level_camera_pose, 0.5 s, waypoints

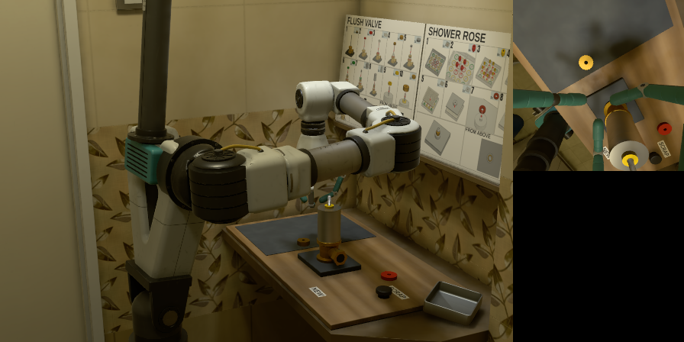R 131 604 1730, 0 100 0, 79 0 -62, 35, tips 0 -24 168, 20 12 167, -21 12 167. Camera 727, -1 27 96, 100 2 0
R533651682500600500579500438035t500500500i500500500m500500500

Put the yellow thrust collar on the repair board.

R541641664500600500579500438036i501500500m499500500
